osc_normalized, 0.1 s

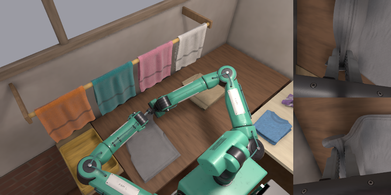R 641 -69 138, 49 12 -86, -87 0 -50, 11. L 635 65 135, 49 -8 -87, -87 0 -49, 11. Base. Camera -29 412 1258, 54 -37 -76, -60 -80 -4

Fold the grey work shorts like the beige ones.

[-0.048, -0.001, 0.037, 0.006, 0.015, 0.001, 0.90, -0.047, -0.002, 0.031, -0.007, 0.020, 0.000, 0.90, 0.000, 0.000, 0.000]
